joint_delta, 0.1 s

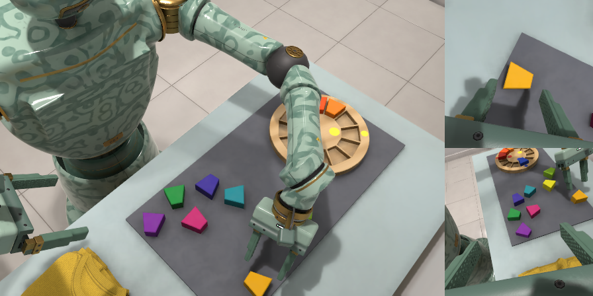R joints 72 54 -12 124 -100 112 -57, 444 -187 1012, 8 77 -63, 100 -6 5, 110. L joints 101 23 -74 70 116 -83 -4, 691 50 839, 17 -50 -85, -95 -32 0, 60. Torso joints 141. Base. Camera 825 -171 1600, -43 36 -83, 64 77 0

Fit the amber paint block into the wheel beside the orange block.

R499500501500501500499500 L497486508473514488460500 B500500500
